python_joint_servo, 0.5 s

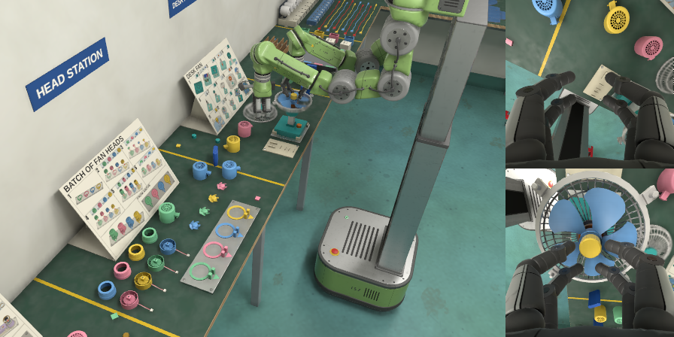R joints -22 4 29 82 105 165 122, 467 -41 187, -4 -1 -100, 100 8 -4, 38, tips 18 -26 147, 18 28 146, -18 15 146, -18 -18 146. L joints 2 -6 66 50 125 141 -117, 526 215 219, 0 0 -100, 50 -87 0, 39, tips 18 28 146, 18 -27 147, -18 -28 146, -18 28 147. Torso joints 820. Base. Camera 3 1636 1197, 28 -72 -64, -92 -38 3
right.servo_j([-0.383, 0.074, 0.515, 1.434, 1.831, 2.883, 2.134])
right.gripper.move(0.038)
right.move_thumb(0.018, -0.026, 0.147)
right.move_index(0.018, 0.028, 0.146)
right.move_middle(-0.018, 0.015, 0.146)
right.move_ring(-0.018, -0.018, 0.146)
left.servo_j([0.039, -0.111, 1.146, 0.878, 2.186, 2.463, -2.042])
left.gripper.move(0.039)
left.move_thumb(0.018, 0.028, 0.146)
left.move_index(0.018, -0.027, 0.147)
left.move_middle(-0.018, -0.028, 0.146)
left.move_ring(-0.018, 0.028, 0.147)
torso.move(0.820)
base.move(0.000, 0.000, 0.000)

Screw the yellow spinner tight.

right.servo_j([-0.390, 0.067, 0.573, 1.362, 1.884, 2.807, 1.836])
right.gripper.move(0.034)
right.move_thumb(0.018, -0.025, 0.147)
right.move_index(0.018, 0.026, 0.146)
right.move_middle(-0.018, 0.024, 0.146)
right.move_ring(-0.018, -0.024, 0.146)
left.move_thumb(0.018, 0.027, 0.147)
left.move_ring(-0.018, 0.028, 0.146)
